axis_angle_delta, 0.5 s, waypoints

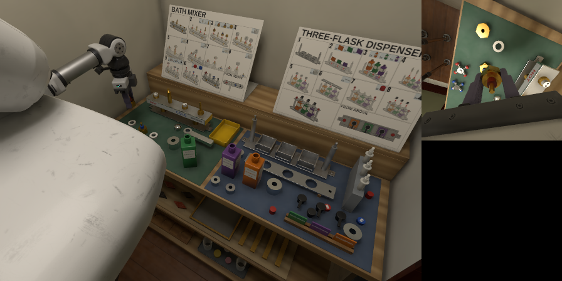R 682 300 134, 0 -1 -100, 90 44 0, 34. Camera 97 -315 676, 66 30 -69, 40 -91 -1

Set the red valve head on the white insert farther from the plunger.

position: 7.8 -0.6 0.0; rotation: 0.00 0.00 1.00 59.9; gripper: 2.3
